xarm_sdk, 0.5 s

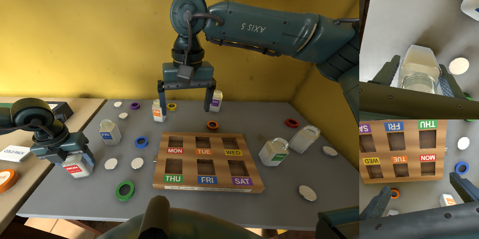R 411 -69 220, 0 0 -100, 0 100 0, 110. L 391 286 46, 1 1 -100, 6 -100 -1, 70. Base. Head -8 41. Camera 113 -11 443, 75 -10 -66, -13 -99 0
right.set_servo_cartesian([410.9, -68.8, 219.8, 180.0, 0.0, 180.0])
right.set_gripper_position(850)
left.set_servo_cartesian([391.2, 285.8, 45.5, -179.6, -0.4, 3.4])
left.set_gripper_position(542)
base.move(0.0, 0.0, 0.0)
head.move(-7.7, 41.1)

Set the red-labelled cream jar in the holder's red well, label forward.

right.set_servo_cartesian([410.7, -73.2, 219.2, 180.0, 0.0, 179.5])
left.set_servo_cartesian([391.6, 284.9, 49.1, -179.6, -0.4, 3.2])
left.set_gripper_position(340)
base.move(-0.2, 0.1, 0.0)
